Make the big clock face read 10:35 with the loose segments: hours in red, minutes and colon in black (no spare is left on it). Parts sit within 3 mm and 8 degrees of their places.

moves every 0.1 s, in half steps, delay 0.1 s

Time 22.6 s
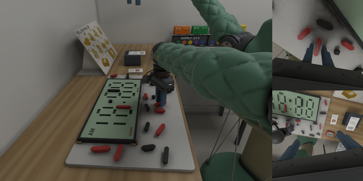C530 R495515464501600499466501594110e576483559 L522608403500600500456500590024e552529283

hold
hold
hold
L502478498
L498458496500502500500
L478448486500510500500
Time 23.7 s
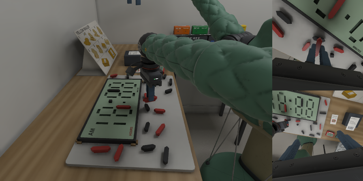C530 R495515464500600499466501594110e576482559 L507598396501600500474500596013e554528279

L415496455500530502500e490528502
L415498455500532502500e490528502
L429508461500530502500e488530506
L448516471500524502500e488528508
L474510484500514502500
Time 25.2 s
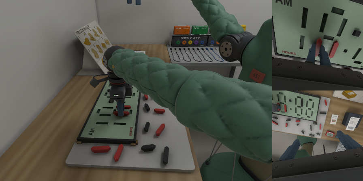C530 R495515464500600499466501594110e576483559 L481605382500600500508500600013e552538278

hold
hold
L502498498500500500511
hold
hold
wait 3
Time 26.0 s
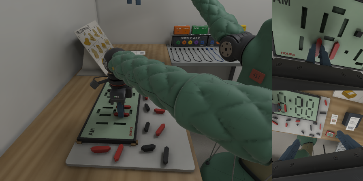C530 R495515464500600499466501594110e576483559 L481606382500600500508500600016e552539278

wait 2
L504494500
L504482500
L508468500
L532464504500504500500
L564470513500506500500e510484490
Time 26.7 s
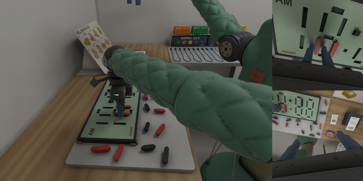C530 R495515464500600499466501594110e576483559 L482603382500600500508500600024e552538278

L592482517500508500500e512488486
L604492520500508500500e514492482
L610498522500508500500e512494484
L610500522500508500500e510496486
L594514517500508498500e502508494
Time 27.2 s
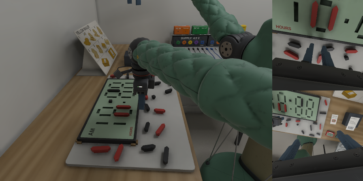C530 R495515464500600499466501594110e576483559 L504600387499600500514500599024e557533273

L572528513500508498500e498518494
L538522507e494520500
Le496510500
hold
hold
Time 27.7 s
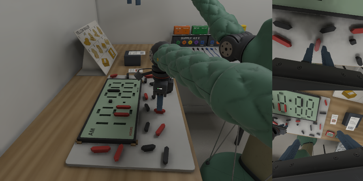C530 R495515464501600499466501594110e576482559 L519604390500600500519500598024e558533271

L504512500
L502524500
L502520498
L502508498500500500476
hold
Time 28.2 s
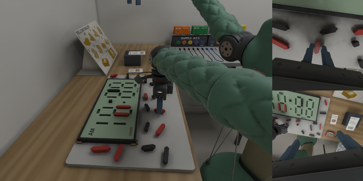C530 R495515464500600499466501594110e576482559 L519608390500600500519500598024e557536271

L502500500
hold
hold
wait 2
L502478498
L500458498500502500500
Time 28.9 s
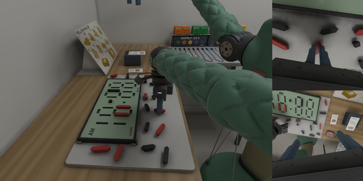C530 R495515464500600499466501594110e576482559 L519608390500600500519500598013e557536271

L486450500500514502500
L472454500502526500500
L458472499500534500500e490502514
L448486499500536500500e484512518
L444494501500536500500e480518522
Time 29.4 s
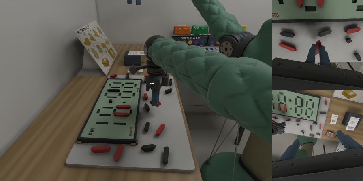C530 R495515464500600499466501594110e576483559 L513598390500600500535500594013e557533272

L446496499500536502500e482520518
L446496499500538502500e482518520
L446498499500536502500e480520524
L444498499500536500500e480520524
L446498499500536500500
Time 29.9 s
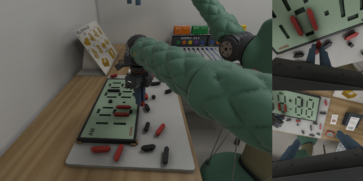C530 R495515464500600499466501594110e576483559 L498598390500600500564500577013e553536277

L446496499500538502500
L446498499500538502500
L446496499500536502500
L446496499500536500500
L446496499500536500500e480516532
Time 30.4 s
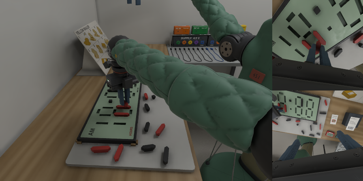C530 R495515464500600499466501594110e576482559 L483598390500600500586500551013e549540283

L444498499500536502500e479512534
L446498499500536502500e477514538
L446498499500536502500e479518536
L446498499500538500500e479518538
L448500499500536500500e477516542
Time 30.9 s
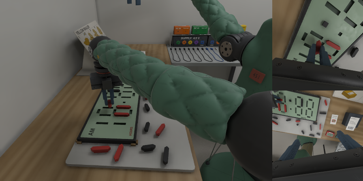C530 R495515464500600499466501594110e576483559 L468598390501600500598500520013e545543290

L456508499500534502500
L468514500500530502500
L482508498500518502500
L496500498
hold
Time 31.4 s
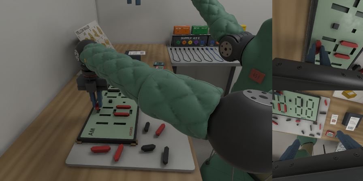C530 R495515464500600499466501594110e576482559 L457601390500600500600500493013e541546296

hold
L502506500
L502516500
L502518498
L504512498
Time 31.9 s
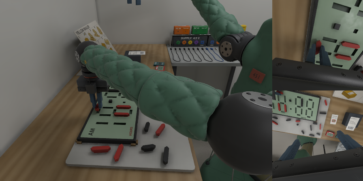C530 R495515464500600499466501594110e576482559 L457603391500600500600500493013e541547296

L504510498
L502510500
L502506500
hold
hold
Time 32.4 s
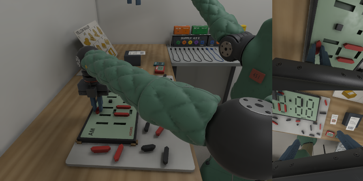C530 R495515464500600499466501594110e576482559 L457606390500600500600500493013e541549295

L502496498
hold
hold
hold
L504496500500500500511
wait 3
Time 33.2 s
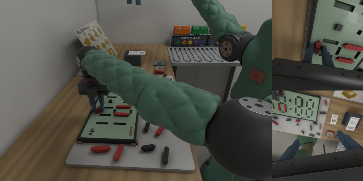C530 R495515464500600499466501594110e576482559 L457606390500600500600500493024e541549295

L502492498
L502478498
L506468490502502500500
L519468466502504500500
L533476438500506500500e523496452
L541484417500508500500e535496433
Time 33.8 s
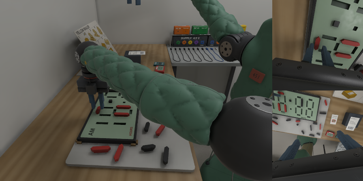C530 R495515464500600499466501594110e576482559 L458601388500600500600500491024e543547292

L545492407500510500500e541504425
L547496405500510500500e545510423
L547498407500508500500e547508427
L547498407500508498500
L547496405500510498500
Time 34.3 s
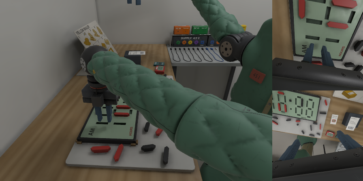C530 R495515464500600499466501594110e576483559 L470600364500600500599500483024e555546271

L547498407500510500500
L543504413500508500500e553512439
L537520427500508500500e545516451
L527524450e526520470
L514518474e510516488
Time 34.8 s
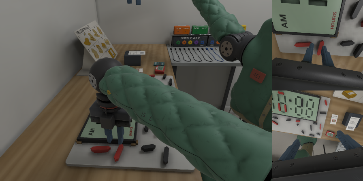C530 R495515464500600499466501594110e576482559 L481601341500600500597500475024e571549252

L504502494500502500500
hold
hold
L504512498
L504524498
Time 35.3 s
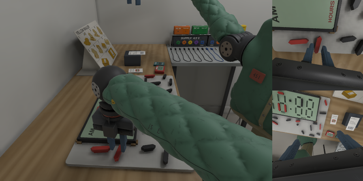C530 R495515464501600499466501594110e576483559 L482604338500600500596500474024e573550250

L502520500
L500506500500500500476
L502500500
L504500500
hold
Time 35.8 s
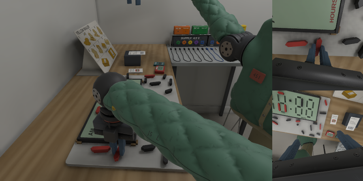C530 R495515464500600499466501594110e576483559 L482608338500600500597500474013e573552250

hold
hold
L502480498
L502460500500502500500
L498450510500514500500
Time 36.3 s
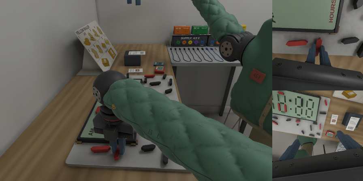C530 R495515464501600499466501594110e576483559 L482606338500600500596500474013e573552250

L492454520500528500500e478484524
L486470526500536500500e472488530
L484486532500538500500
L483494534500538500500
L483496534500538500500
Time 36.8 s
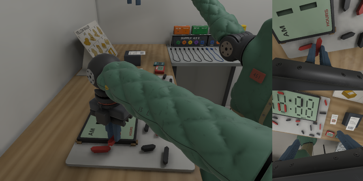C530 R495515464501600499466501594110e576483559 L478598346500600500584499445013e567548256

L486498530500538502500
L486498532500538502500
L486496532500538500500e469502536
L483496534500538500500
L483496534500540500500
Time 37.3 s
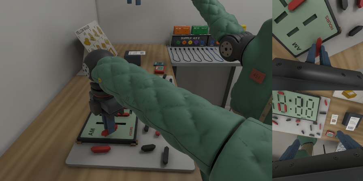C530 R495515464500600499466501594110e576483559 L474598354500600500563499422013e562548262

L483498534500538500500
L483498534502538502500
L484496532502538502500
L484496532500540500500e471508538
L483498534500538500500e471504540
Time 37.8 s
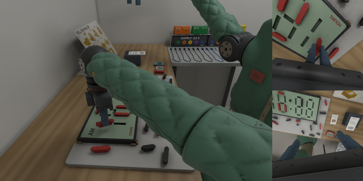C530 R495515464500600499466501594110e576483559 L469598363500600500531500405013e556550269

L483500534500536502500e473508538
L486500530500538502500e475510536
L488504526500536500500e477512534
L492510520500532500500e480514530
L496508510500518500500
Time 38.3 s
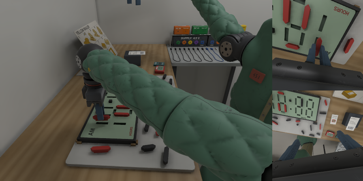C530 R495515464500600499466501594110e576483559 L464600371500600500498500400013e550550277

L500500502
hold
hold
L504506498
L504516498
L502518498
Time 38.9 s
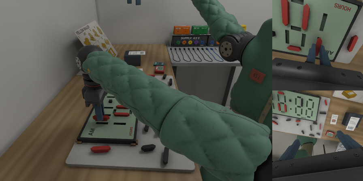C530 R495515464500600499466501594110e576483559 L464601372500600500493500400013e549551278

L502514500
L502512500
L502510500
hold
hold
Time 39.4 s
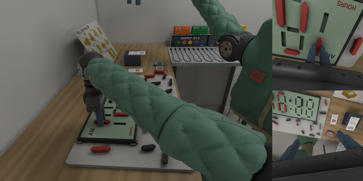C530 R495515464500600499466501594110e576483559 L464606372500600500493500400013e549554278

L504498498500502500511
hold
hold
hold
L502494500
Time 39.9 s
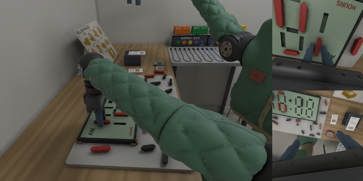C530 R495515464500600499466501594110e576483559 L464606372500600499492499400024e549554278

L502482500
L502468496
L506464474500496500500
L509472450500492500500e516488476
L511484428500492500500
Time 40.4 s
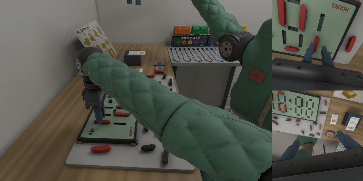C530 R495515464500600499466501594110e576483559 L464601368500600499494499400024e550552277

L513492418500492500500
L515498414502492500500
L513500416500492500500e533508456
L511514428500492500500e527514464
L509526450500494500500e518516476
